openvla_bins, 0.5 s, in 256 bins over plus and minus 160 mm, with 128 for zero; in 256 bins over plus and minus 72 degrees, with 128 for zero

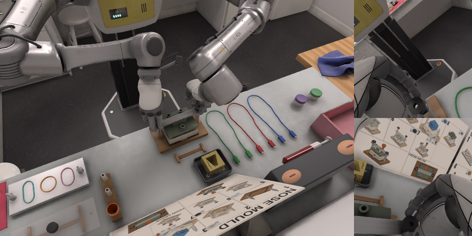R -62 10 736, 2 60 80, -1 80 -60, 25, tips 15 29 134, 26 70 135, 6 71 136, -11 47 60. L 73 -40 774, -2 59 81, 43 74 -53, 24, tips 15 -29 134, 26 -71 136, 6 -69 135, -11 -47 60. Base. Camera 716, 1 -59 -81

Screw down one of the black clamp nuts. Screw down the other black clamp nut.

128 128 128 129 72 51 86 127 124 128 128 132 128 128 133 128 128 125 134 128 128 128 129 72 51 81 127 131 128 128 124 128 128 123 128 128 129 130 128 128 128
